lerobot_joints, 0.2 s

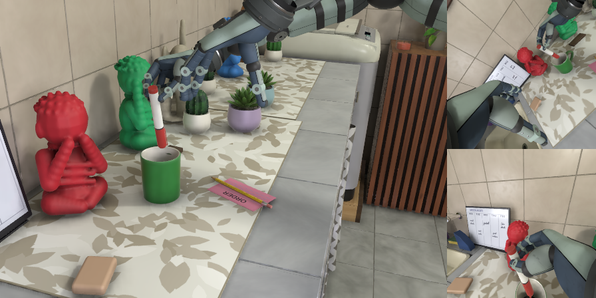R joints 111 17 37 62 -9 -11 9, 723 -45 1103, 11 78 -62, 99 -8 8, 11, tips 12 28 104, 19 52 105, 5 50 105, -8 36 47. L joints 143 22 55 102 59 -9 -12, 541 115 1169, 0 0 -100, -100 0 0, 81, tips 13 10 103, 18 -89 104, 3 -89 105, -11 -90 102. Torso joints 786. Camera 371 675 1343, 27 -88 -40, -95 -30 3
{"right_j1.pos": 111.2, "right_j2.pos": 17.1, "right_j3.pos": 36.9, "right_j4.pos": 61.9, "right_j5.pos": -9.0, "right_j6.pos": -11.1, "right_j7.pos": 8.7, "right_grip.pos": 14, "right_thumb_x.pos": 12.0, "right_thumb_y.pos": 27.5, "right_thumb_z.pos": 104.2, "right_index_x.pos": 19.3, "right_index_y.pos": 51.8, "right_index_z.pos": 105.4, "right_middle_x.pos": 4.6, "right_middle_y.pos": 50.4, "right_middle_z.pos": 105.0, "right_ring_x.pos": -8.4, "right_ring_y.pos": 35.8, "right_ring_z.pos": 47.2, "left_j1.pos": 142.8, "left_j2.pos": 21.8, "left_j3.pos": 54.8, "left_j4.pos": 101.7, "left_j5.pos": 58.7, "left_j6.pos": -8.7, "left_j7.pos": -12.3, "left_grip.pos": 100, "left_thumb_x.pos": 12.6, "left_thumb_y.pos": 10.3, "left_thumb_z.pos": 103.3, "left_index_x.pos": 17.8, "left_index_y.pos": -89.0, "left_index_z.pos": 104.3, "left_middle_x.pos": 3.3, "left_middle_y.pos": -89.5, "left_middle_z.pos": 105.3, "left_ring_x.pos": -10.6, "left_ring_y.pos": -90.1, "left_ring_z.pos": 102.1, "t1.pos": 785.6}

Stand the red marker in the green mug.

{"right_j1.pos": 110.5, "right_j2.pos": 17.4, "right_j3.pos": 36.9, "right_j4.pos": 61.0, "right_j5.pos": -9.0, "right_j6.pos": -11.5, "right_j7.pos": 9.1, "right_grip.pos": 0, "right_thumb_x.pos": 14.5, "right_thumb_y.pos": 41.8, "right_thumb_z.pos": 99.7, "right_index_x.pos": 19.0, "right_index_y.pos": 44.2, "right_index_z.pos": 103.6, "right_middle_x.pos": 4.5, "right_middle_y.pos": 44.8, "right_middle_z.pos": 102.8, "right_ring_x.pos": -8.3, "right_ring_y.pos": 35.9, "right_ring_z.pos": 47.1, "left_j1.pos": 142.9, "left_j2.pos": 21.9, "left_j3.pos": 54.8, "left_j4.pos": 101.8, "left_j5.pos": 58.7, "left_j6.pos": -8.7, "left_j7.pos": -12.2, "left_grip.pos": 100, "left_thumb_x.pos": 12.6, "left_thumb_y.pos": 10.3, "left_thumb_z.pos": 103.3, "left_index_x.pos": 17.8, "left_index_y.pos": -89.0, "left_index_z.pos": 104.3, "left_middle_x.pos": 3.3, "left_middle_y.pos": -89.5, "left_middle_z.pos": 105.3, "left_ring_x.pos": -10.6, "left_ring_y.pos": -90.1, "left_ring_z.pos": 102.1, "t1.pos": 785.6}
